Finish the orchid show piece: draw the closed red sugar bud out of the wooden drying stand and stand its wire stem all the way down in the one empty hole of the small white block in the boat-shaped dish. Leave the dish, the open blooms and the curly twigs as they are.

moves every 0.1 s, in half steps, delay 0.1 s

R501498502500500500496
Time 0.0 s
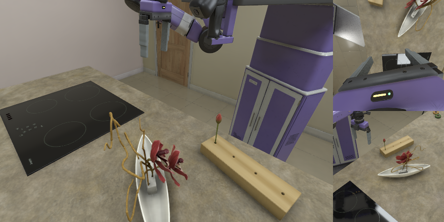C534 R490542404491600498448494415110e470501482

R506502498499502498500
R515506495497504497486
R530516488493508492500
R546530480487512487486
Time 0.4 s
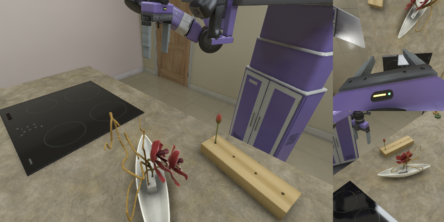C534 R492544403493600496446493416096e470502482

R560544471484516484500
R567552468483520482487e487530498
R571558467482522479500e487534498
R572562464480522479487e484540497
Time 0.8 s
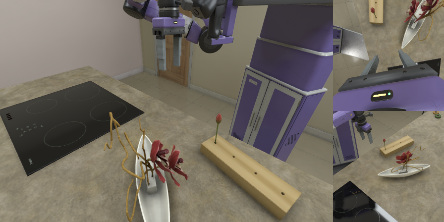C534 R505555396504599485434491425069e467507481

R570566465480520479500e484546495
R569566466482520479491
R567568466483520481500
R565570467481518483500
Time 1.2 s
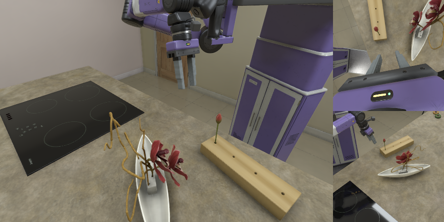C534 R520570388515594470422493438047e464517479

R563572468481518483500
R561572468483518481500e490554478
R556568472483518482500e493554475
R549562477485516486500
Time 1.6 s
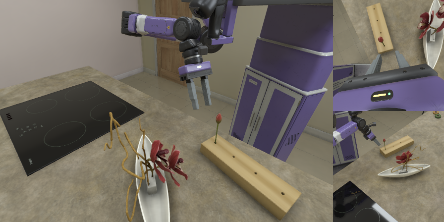C534 R534586381522587456413497450047e461528474

R538548481488510489500
R525530487494506494500
R511514496497504497500
hold
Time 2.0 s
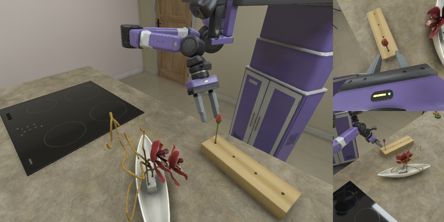C534 R541596378524582449410500457047e460539469

R500498500
hold
hold
R501498502
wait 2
R501496504
hold
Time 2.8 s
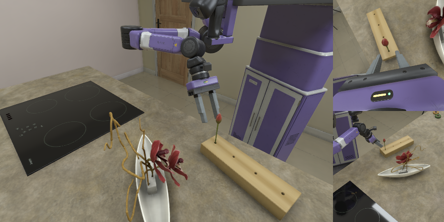C534 R541596378524582448410500457047e460541469

hold
R502500499
R504508494
R508518487500500500490
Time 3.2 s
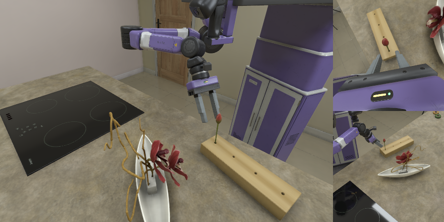C534 R541596378524582448410500457047e460541469

R515536476
R519548468500500500481
R517546471
R513538476e510528467
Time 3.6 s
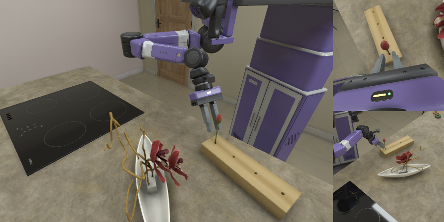C534 R545605372525582448410500457025e461547461

R511528482e507520477
R506518487e504512486
R504508494
hold
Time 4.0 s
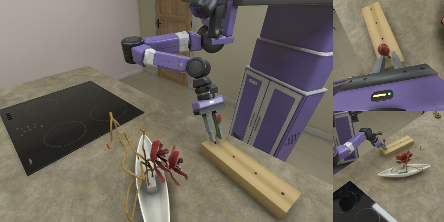C534 R546612368525582448410500457025e463552456

hold
R501498502500500500475
hold
hold
hold
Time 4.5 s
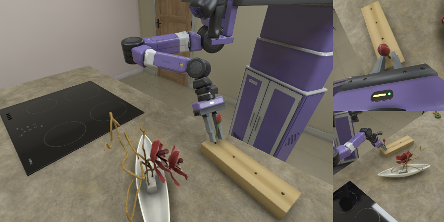C534 R547612368525582448410500457013e463553455

hold
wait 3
R501488502
R501478502
R501466502
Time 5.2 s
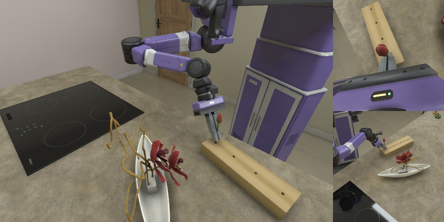C534 R546611368525582448410500457003e463552456

R501456502
R500448500
R502448499
R502460499
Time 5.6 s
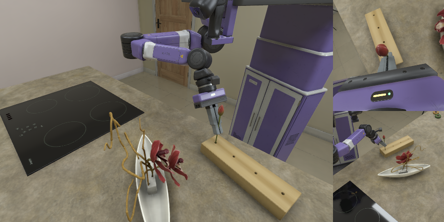C534 R546602368524582448410500457003e462546455

R501474502e501476502
hold
R501494502
hold
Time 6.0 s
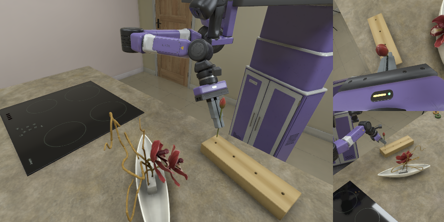C534 R546597368524582448410500457003e463541455

hold
hold
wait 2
R489498498500504500500
R470498493500510500500
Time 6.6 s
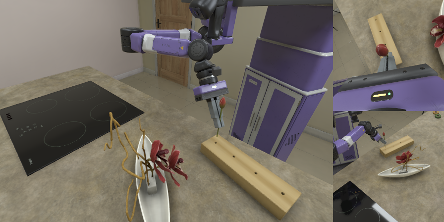C534 R546596368524582448409500458003e463541456

R442496486500520500500
R421496481500528500500
R406496478502532499500e492494537
R399496476502534499500e497488528
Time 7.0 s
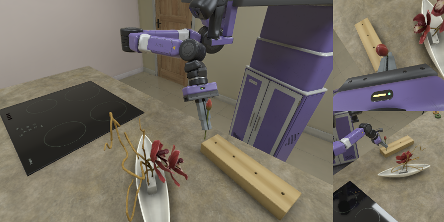C534 R532596364516582445404501473003e461542461

R396496475503534501500e497492522
R395496473503536501500e498494513
R398494469503536501500e499490504
R402496466503534501500e501494496
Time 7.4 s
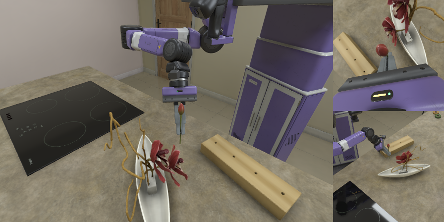C534 R508596358501584445400502500003e460540466

R408494460500528500500e502496489
R417494457500522500500
R436496456501514502500
R457496460
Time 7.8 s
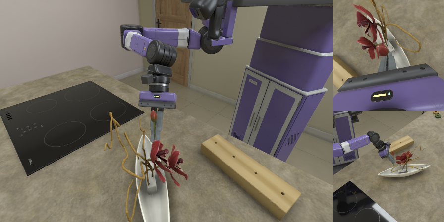C534 R489596349491584447402502519003e461539464

R476496466
R488496472498500501500
R497496484
hold
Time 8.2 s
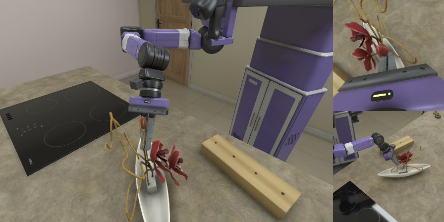C534 R484595341490584447402501521003e462540458

hold
hold
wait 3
R502506493
R502516487
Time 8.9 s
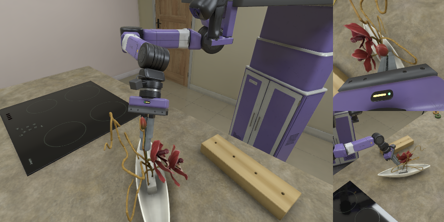C534 R483595341490584447402501521003e462540458

R503522484e504508482
R502524487
R500522494
R502516499
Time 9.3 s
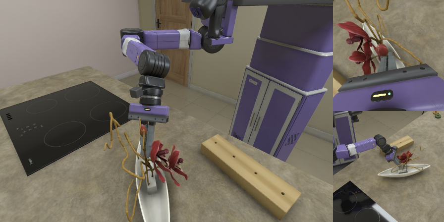C534 R484600338490584447402501521003e463543455

R502510499
R500510500
hold
hold
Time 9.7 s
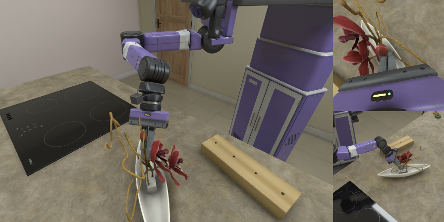C534 R484604337490584447402501520003e463545454

hold
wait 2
R503496503
hold
R501496502
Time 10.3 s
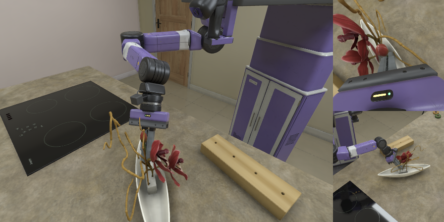C534 R484604337490584447402501521003e463545454

hold
hold
R501506502
R503516501
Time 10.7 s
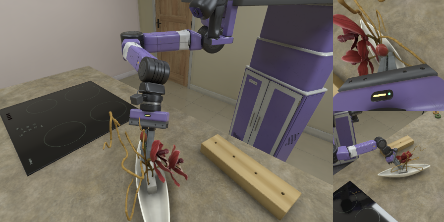C534 R484604337490584447402501521003e463545454

R503522501
R501522502
R501520502e501508497
R501514502e501504497
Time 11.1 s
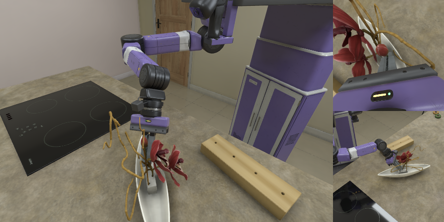C534 R484610337490584447402501521003e463549454

R501506502e500502500
hold
hold
hold
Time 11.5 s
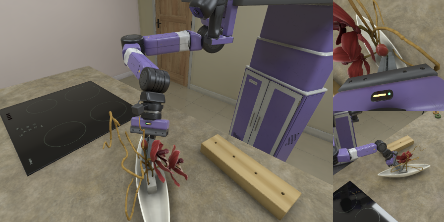C534 R484612337490584447402501521003e463549454

R501496502500500500510
hold
hold
hold
R504494505
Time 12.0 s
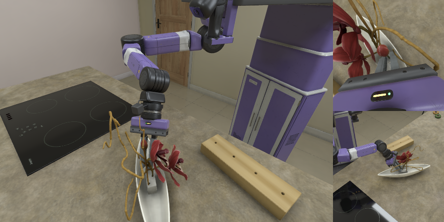C534 R484611337490584447402501521013e463549454

R505488515
R509472533
R516454552
R518440559500500500517
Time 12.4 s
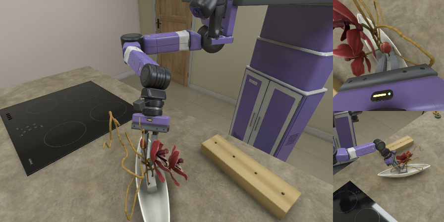C534 R485609341490584446402501521013e462548457

R517432555e493454542
R512438542502500499527e495454535
R508456529
R505476515
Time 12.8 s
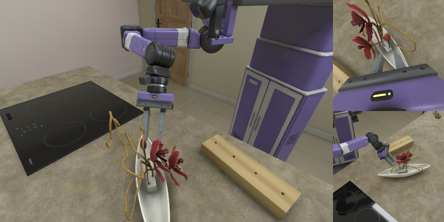C534 R488595352490584446402501521040e460539467

hold
R503496501
hold
hold
hold
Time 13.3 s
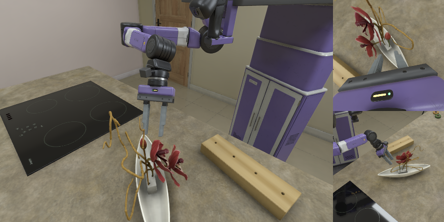C534 R489593354490584447402501521040e460537468

hold
R500498500
hold
hold
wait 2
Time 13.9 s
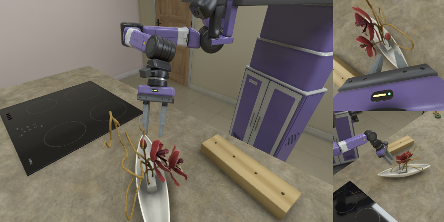C534 R488593354490584447402501521040e460537468

hold
hold
hold
hold
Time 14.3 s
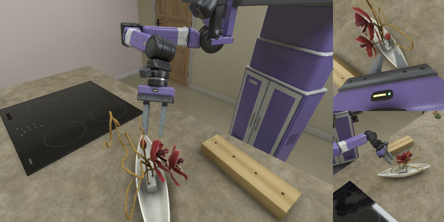C534 R488593354490584447402501521040e460537468

done
